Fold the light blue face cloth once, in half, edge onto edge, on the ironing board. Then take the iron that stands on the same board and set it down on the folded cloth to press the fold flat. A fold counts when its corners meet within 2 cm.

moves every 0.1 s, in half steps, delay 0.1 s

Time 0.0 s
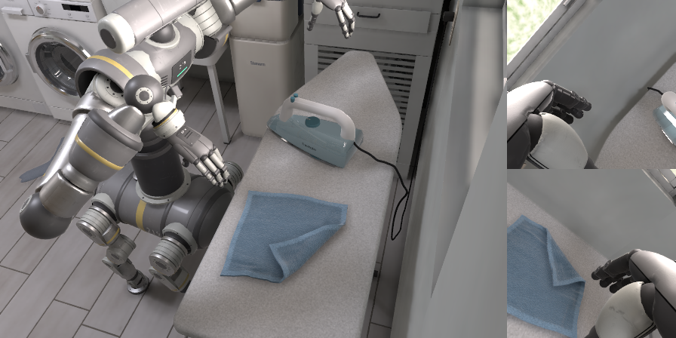C545 R458677420500600500588500453081t513490603i518589604m503590605r489590602l476588586e381676395 L531655514500600500412500547081t513510603i518411604m503411605r489410602l476412586e517643598

hold
R499502498m500499500r500499500 L496504495m500501500r500501500
R500506496500498500500r500499500e479488503 L491510489
R501512488t500501500r500498500l500498501e468480506 L480520476500498500500t500499500i500501500r500503500l500502501
R502518481500496500500t500508502i500496501m500498500r500496500l500496502 L468530464499496498500t500492502i500504501m500502500r500504500l500504502
R502526475499494498500t500501500i500498500r500499500l500499500e426440521 L457542449499494498500t500499500i500501500r500501500l500501500
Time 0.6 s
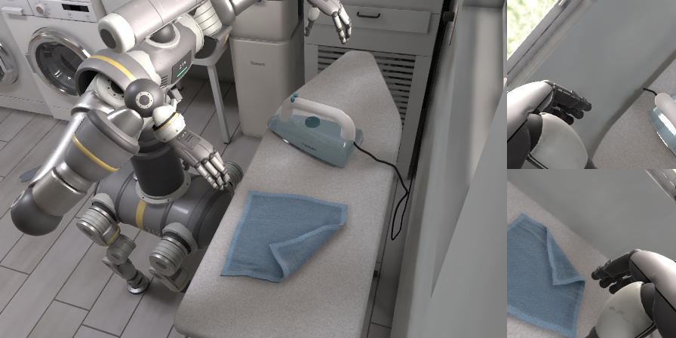C545 R458679419500600500589500454081t513490603i518589604m503589605r490588602l476587586e378674395 L528658510500600500411500546081t513510603i518412605m503411605r490412602l477413586e518643596

R503532472499492498500t500503501i500496501m500495500r500497500l500499501e403376538 L448550440499492498500t500497501i500503501m500505500r500503500l500501501
R503532472499492498500t500503500i500495500m500495500r500495500e423368542 L441554435499492498500t500497500i500505500m500505500r500505500
R504532470501494497500t500505500m500495500r500495500e458418533 L441558435500492500500t500495500m500505500
R506536466501494497500t500505500i500495500m500495500r500495500l500498501 L444560431500492500500t500495500i500505500m500505500r500505500l500502501
R504534465498492496500i500499500m500499500r500496500l500496502 L441556430499492498500i500501500m500501500r500504500l500504502
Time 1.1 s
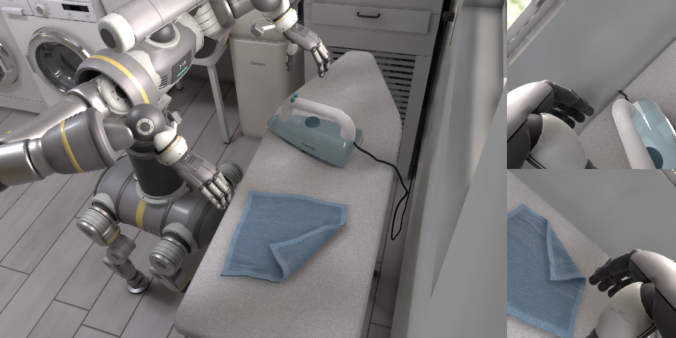C545 R459687411501600500592499460072t513497605i518581605m503582605r490582602l476585588e360651403 L514672494501600500408501540072t513503605i518419605m503418605r490418602l477415587e523641579

R501532469498492496500t500514501i500492501m500495500r500495500l500494503 L440554433499494498500t500486501i500508501m500505500r500505500l500506503e503492397
R502532471499492498500t500502500i500498500m500498500r500499500l500501500 L441556435499494498500t500498500i500502500m500502500r500501500l500499500e491476400
R504534470500492500500t500503500i500496500m500495500r500497500l501500500 L443556434499492498500t500497500i500504500m500505500r500503500l501500500e486482394
R505536467499492498500t500501499i500497499m500495500r500495500l501498501 L440558433499492498500t500499499i500503499m500505500r500505500l500502501e478482391
R505536467499494498500i500496500m500495500l500494502 L442558432499492498500i500504500m500505500l500506502e471486390
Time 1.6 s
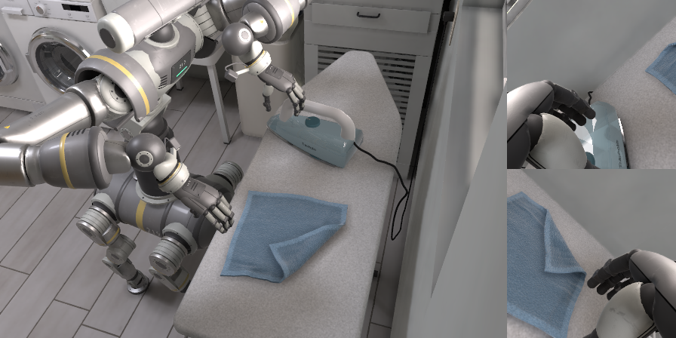C545 R460696403503600499594497467060t513504605i518576605m503577605r490577602l477581589e358649405 L498688476503600500406503533060t513496605i518424605m503423605r490423602l477418589e523638551

R504532470499494498500t500503500i500495500m500495500r500495500l500491502 L441554435497492499500t500497500i500505500m500505500r500505500l500509502e466500392
R502534471499492498500t500505500i500494500m500495500r500495500l500490501 L441556435498492501500t500495500i500506500m500505500r500505500l500510501
R504536470499492498500t500505500m500495500r500495500 L443556434500492500500t500495500m500505500r500505500
R504532472499494498500i500495500m500495500r500495500l500495500 L447552438499494498500i500505500m500505500r500505500l500505500
R502526475499494498500t500504500i500496500m500495500r500496500 L453544447499496498500t500496500i500504500m500505500r500504500e467548425
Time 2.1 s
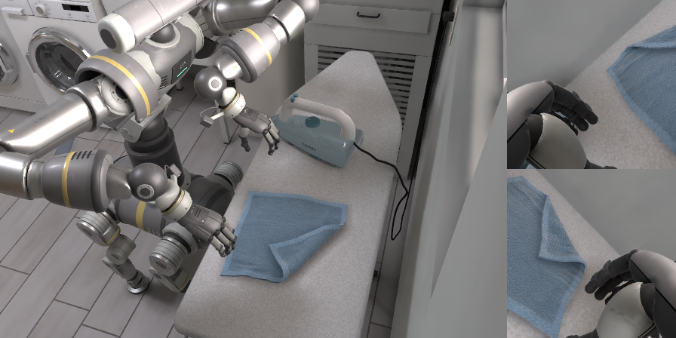C545 R461705394504600499596495473046t513510604i518568605m503569605r490569602l477569591e359650404 L483703458504600499404504526046t513490604i517432605m504431605r490431602l477431591e514641522

R501520482t500502500i500499500m500499500r500497500l500498500 L465534461499496498500t500498500i500502500m500501500r500503500l500502500e478550446
R503514488500496500500t501513498i500494499m500497499r500498500 L478522475t501487498i500507499m500503499
R502506495t500501500i500499500m500498500 L489510485t500499500i500501500m500502500
Rt500504500i500498500m500498500 L496504495t500496500i500502500
Rt499496501i500502501 Lt499504501i500498501
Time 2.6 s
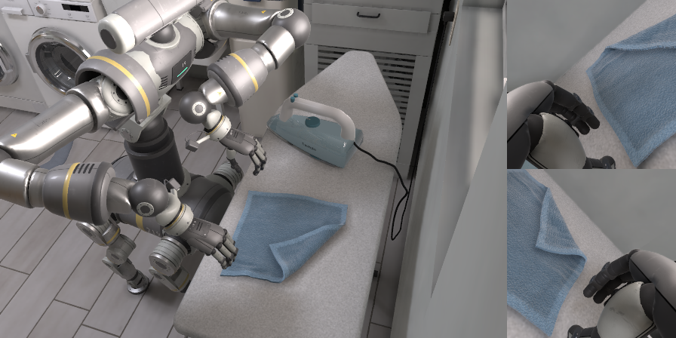C545 R461709391505600499597495477033t513518604i517563605m504565605r490565602l477566591e360652403 L476709450505600499403506524033t513482604i517438605m504435605r490435602l477433591e508650509

Ri500501500
L500500500i500499500
R501506502t500499500 L501506497e502516499
R504518505 L502518495e505538497
R510540507 L504540489e506564495
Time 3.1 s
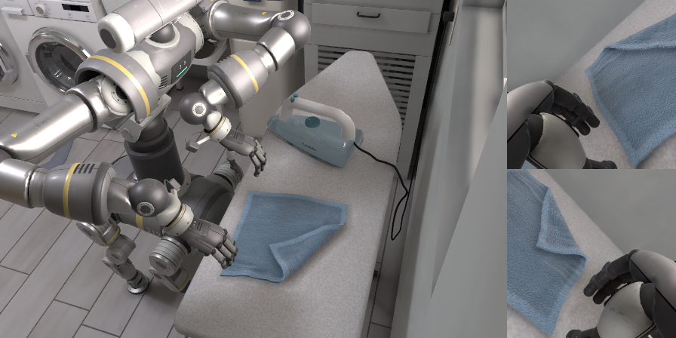C545 R461710391505600499597495477037t512515605i518564605m504564605r490565602l477566591e360652403 L476710450505600499403506524036t513485605i517436605m504436605r490435602l477433591e508651509

R514560511 L507560481e503584492
R512566512 L507566481e500586496
R509560511 L505560487r500501500l500501500e497576499
R505544506 L503544492e496556502
R503530501l500499500 L501530497t500499500e497540503
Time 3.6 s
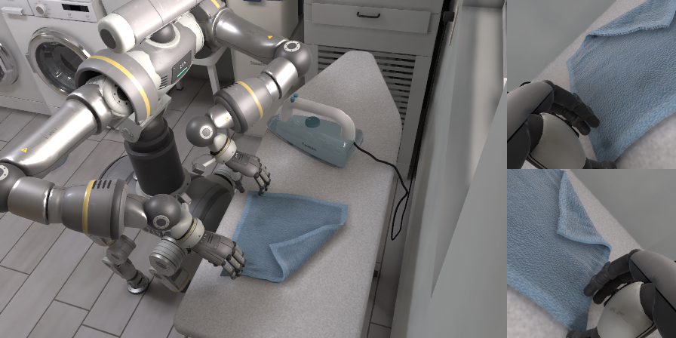C545 R464725394505600499597495477037t512515605i518564605m504564605r490565602l477566591e363661400 L477725447505600499403505524037t512485605i517436605m504436605r490435602l477434591e509671508

R502516499t500501500r500497500l500498500 L502518499t500498500i500501500r500502500l500502500e499528503
R503508501t500506499i500498500m500499500r500494500l500494500 Lt500493499i500503500m500502500r500506500l500506500e500522504
R504506500499500498500t501511499i500495500m500498500 L506506499t501489498i500505499m500503499
R505506497t502513498i500494500m500497500 L508506498499498498500t501487497i500506499m500504499
R505506497501502497500m500497500r500498500l500498500 L508504498t501492498r500503500l500502500
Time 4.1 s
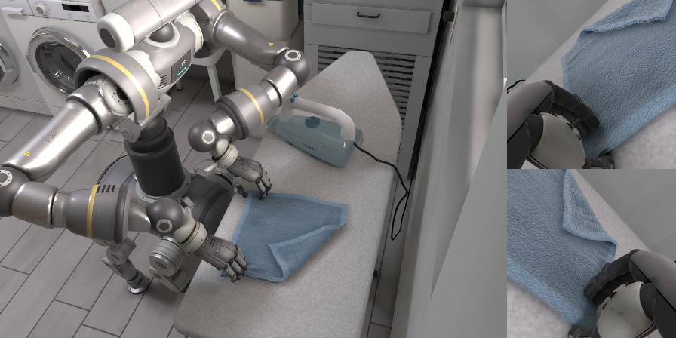C545 R465727393506600498597494477029t512520604i517561605m504562605r490559602l477561591e364663400 L478728446505600499403506524027t513479604i517439605m504438604r490441602l477439591e508678509

R505506497t501509498i500494499m500496500r500497500l500497500 L505502497499500498500t500493499i500505500m500503500l500502500
R505504497499500498500t500506499i500495499m500496500r500496500l500496500 L506502499r500502500l500503500
R505504497t500505499i500495499r500496500l500496500 L506502499501500497500i500504500m500502501r500502500
R505504497m500498500r500497500l500497500 L505502497501500497500t500497499i500504499m500502500r500503500l500503500
R504502498500500500500t500503500i500496500m500498500r500497500l500497500 L505502497t500496499i500504499m500502500r500504500l500503500
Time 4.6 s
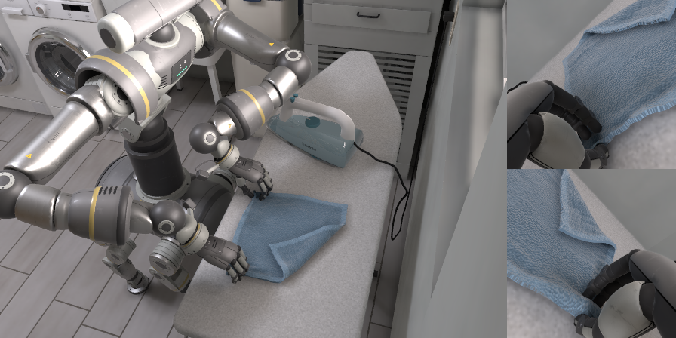C545 R467728393508600498597492476011t514531602i518555604m504556604r490555602l477556591e365665399 L480728446508600498403508524013t513470602i518445604m504443604r490444602l477443591e508678509

R505502497499500498500t500503500r500497500 L508502498499500498500m500502500l500503500
R505502497i500497500l500498500 L508500498e502510504
R505502497501500497500t500504499i500497499m500498500r500497500l500497500 L508500498499500498500i500502500r500501500l500502500e502514504
R506502499 Lt500497500m500500501r500501500
R505502497 L506500499499500498500i500502500m500500501
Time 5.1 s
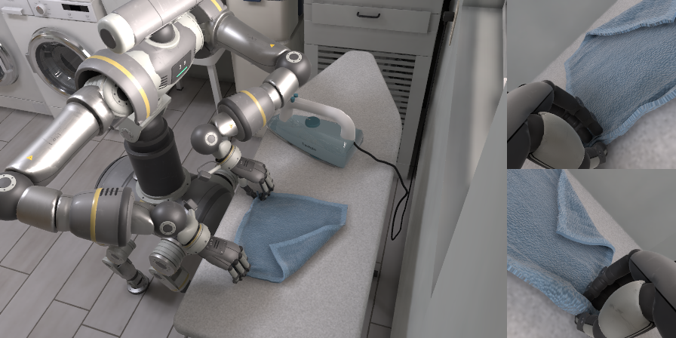C545 R468728393510599498597490476006t514533602i518551604m504553604r490551602l477552591e366666399 L481728445509600498403510524007t513468602i518449604m504447603r490448602l477446591e509679510

R504502498t500504499i500498500r500499500l500499500 Li500502500m500501501r500502500l500501500
Rm500499500 L504502498t501496499i500503500r500502500l500502500
Rr500499500 Lm500501500r500503500
Rt500505498i500497499m500498500l500499500 Lt501496499i500503500m500501500l500502500
Rr500499500 Li500503499m500501500l500502500
Lt501495499m500502500r500501500
R502500499t501512496i500494498m500497499 L502498499t502488495i500507497m500504499r500501500l500502500
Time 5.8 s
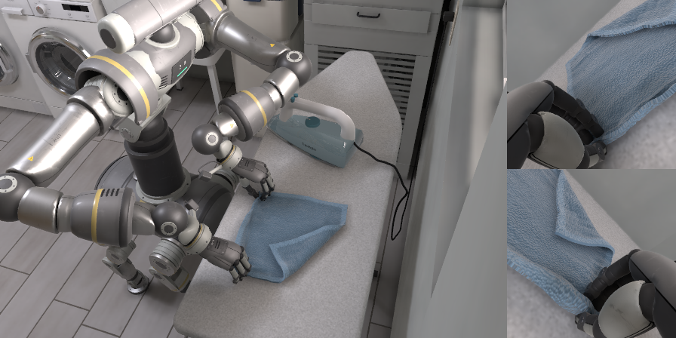C545 R469728393510599498597490476005t514533602i518550604m504552604r490549602l476550591e366667399 L482728445510599497403511524004t513466602i518450604m504449604r490452602l477450591e509679510

R504494500t501515494i499491498m500496499 L504494498t502485493i499509497m500505499
R514482498499500503500t501515493i499491497 L513482494501500502500t502485493i499510497r500501500
R524468495500500504500t502515494i499490497m500495499r500499500l500499500 L523468492503500505500
R534456493502500508500t502515493i500489496r500498500l500498500 L533456489502500510500t502485493i500511496m500504498r500502500l500501500
R541450492503500512500m500495498 L539450489503500512500m500505498
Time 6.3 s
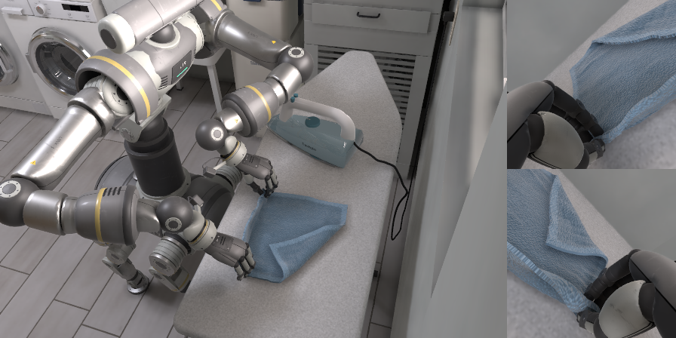C545 R472723392508600498597492476002t513536602i517550605m503550604r490548602l476550591e368670398 L485723444507600498403508524000t513463601i517450605m504451604r490453602l477451591e510677511

R539456493503500512500t502516493m500494498r500498500l501498500 L537456490503500512500l500501500e515468517
R529468496502500508500 L525470493502500508500l500501500e509466511
R514482498500500504500 L514482496500500504500i499512496e507476506
R504494500501500502500i499488496r500499500l500499500 Lr500501500
Rt502517492 L502500499
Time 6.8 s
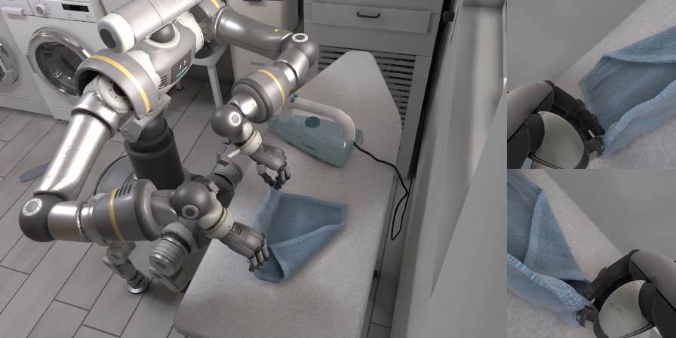C545 R479714391500600499597500476002t513536602i518550605m503550605r490546602l477547591e378680396 L492714442500600500403500524000t512463601i518451605m503451604r490454602l477453591e513670514

Lt503485493m500505498l500501500
Ri499487496m501494498
R500500500 L500500500
Ri499487495r500499500l500499500 Li499512495r500501500
Rt502519492m500494498
R500498500i500487495 L500498500t503485493
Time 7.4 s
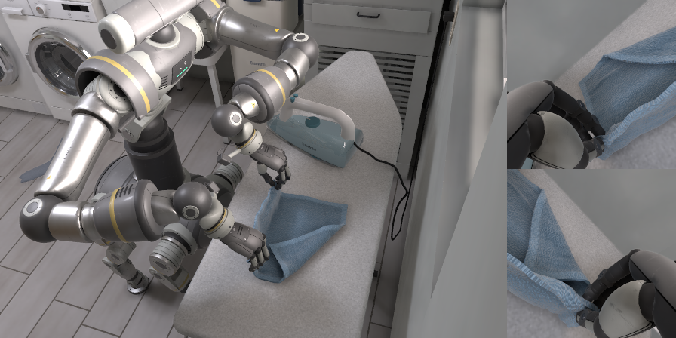C545 R479714391500600500597500476002t513535603i517550605m504549605r490545602l477547591e379680396 L492714442500600500403500524000t512462602i518451605m503452604r490455602l477454591e513669514

R504490500r500499500l500499500 L506492499l500501500e501488502
R512480497t502519491i500486495m500493497 L512480497e502470504
R523460494r500499500l500499500 L522460494m501505498e503444505
R532442492 L532442492e502426510
R541424490r500499500l500499500 L544424491e502428514
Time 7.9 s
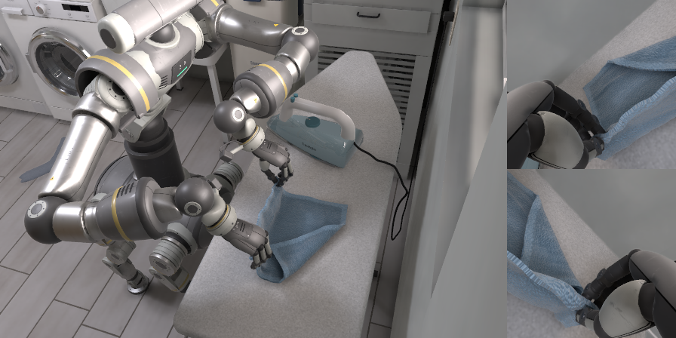C545 R482710390500600500597500476001t514536603i518550606m503549605r490543602l477545591e382682396 L494710441500600500403500524000t513462601i518452605m503452604r490456602l477455591e514663515

R548414489 L548412489e500442515
R552410489 L550408488e500452513
R552410489 L551410487e498456510
R556412487 L556412487e495460509
R561416485 L562416487e492462506
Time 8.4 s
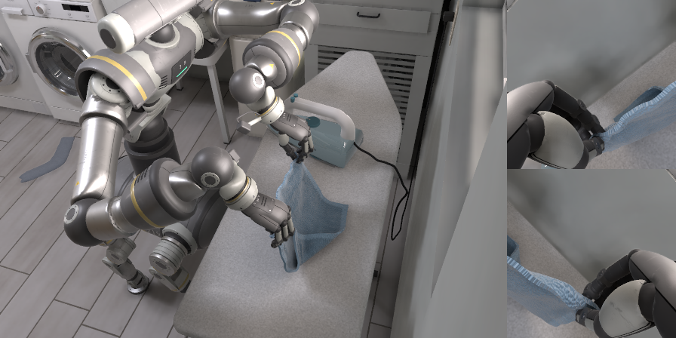C545 R494687387500600500597500476001t514536603i519550606m503549605r490543602l477544591e403682394 L507687438500600500403500524000t513462601i518452605m504452604r490456602l477455591e514648518

R563424484 L562426487
R560438486 L560440486
R548460489 L549460486
R532480492 L532478492
R505504497e497494499 L504504498
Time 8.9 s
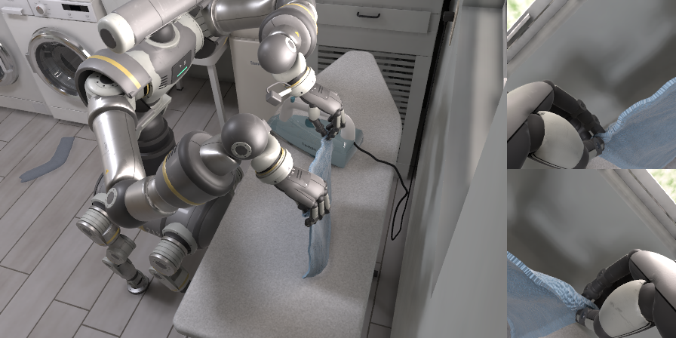C545 R510669383500600500597500476001t514536603i519550606m503549605r490543602l477544591e425672397 L522669435500600500403500524000t513462601i518452605m504452604r490456602l477455591e511640518

R482526504 L482526504
R461546507 L464546508
R452558511 L452558511
R446566512 L445566514e510524502
R440570514 L440568514e506524499
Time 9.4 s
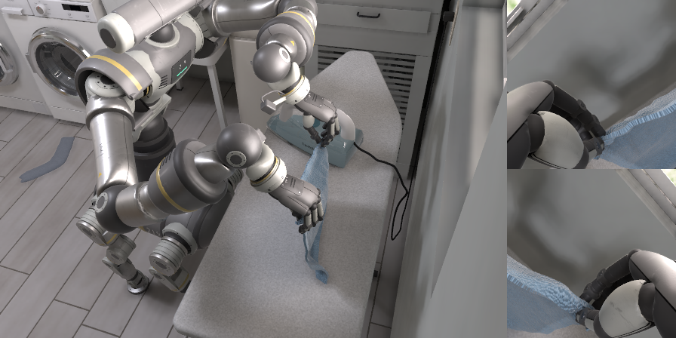C545 R505677385500600500597500476001t514536603i519550606m503549605r490543602l477544591e417676395 L517677436500600500403500524000t513462601i518452605m504452604r490456602l477455591e513644519

R437572516 L439572515e504530494
R437574516 L438574513e501534488
R445568514 L444570513
R454556510 L452558511
R467540509 L467540509
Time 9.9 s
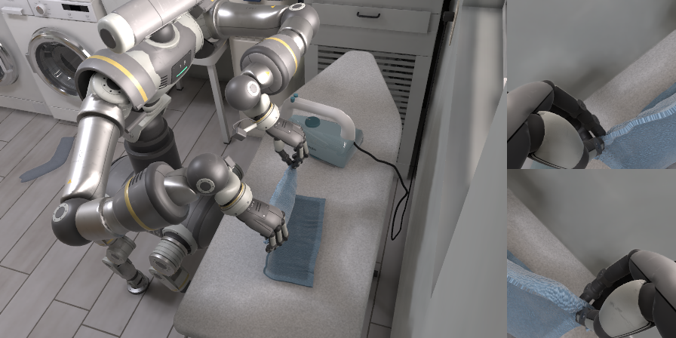C545 R489696389500600500597500476001t514536603i519550606m503549605r490543602l477544591e393682394 L501696440500600500403500524000t513462601i518452605m504452604r490456602l477455591e514652517

R478524506 L478524506
R490512502 L490510502
L498504501
hold
hold
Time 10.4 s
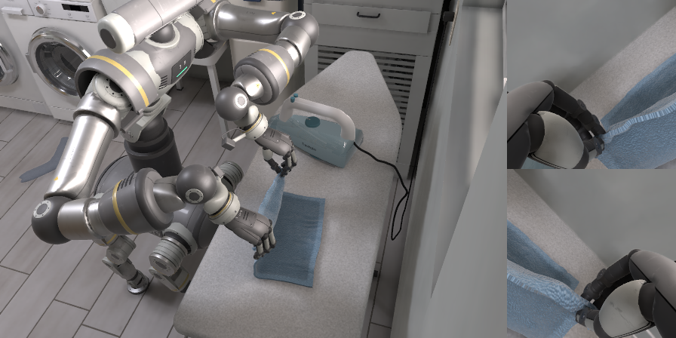C545 R484702390500600500597500476001t514536603i519550606m503549605r490543602l477544591e385680395 L496702441500600500403500524000t513462601i518452605m504452604r490456602l477455591e514656516

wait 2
R504506500 L504506500502498499500
R511514499500498500500 L509514500506494499500
R525530497 L521528497511490499500
R537542494500498500500 L532542494514488498500
R548554493 L542554491516486497500
